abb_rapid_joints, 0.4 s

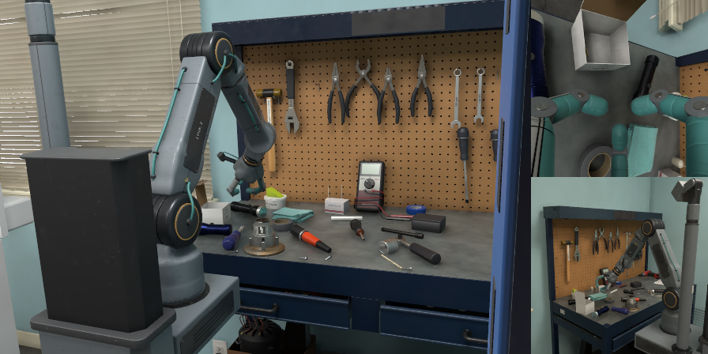R joints 9 23 119 66 40 -64, 584 60 129, 47 49 -73, 86 -42 28, 28, tips 0 -22 133, 19 11 132, -19 11 133. Torso joints 533. Camera -842 -600 498, 91 37 -21, 37 -93 -5
MoveAbsJ [8.8,23.2,119.1,65.8,40.4,-64.2], vmax, fine, tool0;
g_MoveTo 28.3;
Set_thumb [0.0,-21.8,132.6];
Set_index [19.4,11.0,132.5];
Set_middle [-19.2,11.3,132.9];
Set_torso [532.8];

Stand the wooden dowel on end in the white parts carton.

MoveAbsJ [20.6,15.8,123.3,58.4,38.7,-46.7], vmax, fine, tool0;
g_MoveTo 19.7;
Set_thumb [0.0,-19.3,130.2];
Set_index [13.3,7.7,129.6];
Set_middle [-13.3,7.6,129.0];
